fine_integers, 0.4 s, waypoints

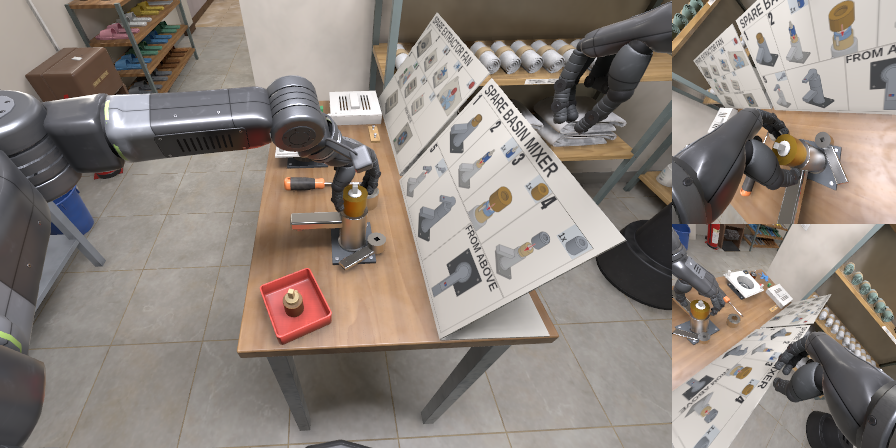R 521 -192 333, 0 0 -100, 87 49 0, 10, tips 15 34 124, 24 60 125, 6 59 125, -10 41 66, -22 39 59. L 520 89 143, -1 0 -100, -84 54 1, 57, tips 15 -11 124, 23 -83 126, 6 -83 126, -10 -41 65, -21 -39 59. Base. Head 13 46. Camera 85 18 547, 66 16 -74, 23 -97 -1
52119,-19247,33332,-15912,-27081,38,1042,1484,3423,12448,2387,5990,12548,644,5941,12506,-1021,4056,6632,-2167,3936,5935,52002,8923,14273,15074,-27515,-98,5694,1518,-1099,12440,2337,-8305,12573,613,-8281,12561,-988,-4054,6528,-2148,-3910,5906,0,0,0,2297,8003

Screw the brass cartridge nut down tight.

52145,-19232,33312,-15912,-27080,33,1014,1489,3457,12461,2335,5900,12476,624,5959,12547,-1022,4059,6648,-2119,3946,5890,52128,8859,14249,24978,-19027,-4,5688,1522,-1063,12443,2333,-8285,12572,601,-8233,12562,-988,-4043,6604,-2126,-3913,5927,-1,5,2,2291,8002
